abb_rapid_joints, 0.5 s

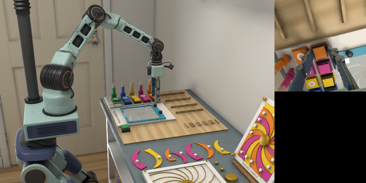R joints -52 51 -45 87 39 59 -3, 544 221 51, 0 0 -100, 0 -100 0, 44. Torso joints 305. Base. Camera -2 -1375 747, 25 90 -37, 96 -27 0
MoveAbsJ [-52.1,50.6,-44.7,87.1,39.4,58.7,-3.3], vmax, fine, tool0;
g_MoveTo 43.6;
Set_torso [305.1];
Set_base [0.0,0.0,0.0];

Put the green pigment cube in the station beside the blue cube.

MoveAbsJ [-54.7,45.2,-48.3,92.4,37.7,59.9,2.2], vmax, fine, tool0;
